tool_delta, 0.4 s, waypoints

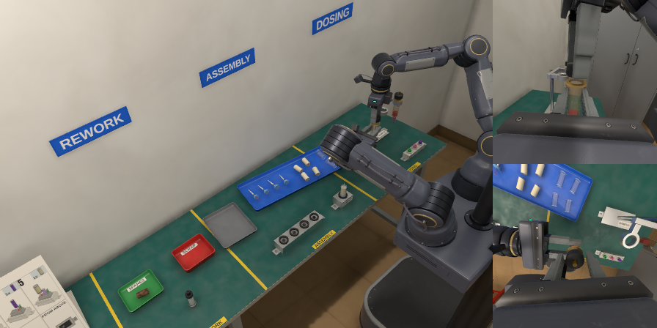R 419 918 1226, 1 100 0, 53 -1 85, 43. L 422 974 1226, 70 1 71, 71 0 -70, 24. Base. Camera 1985, -6 67 74, 100 10 0

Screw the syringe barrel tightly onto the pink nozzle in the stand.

R500500500500500448484 L500500500500500500492 B500500500
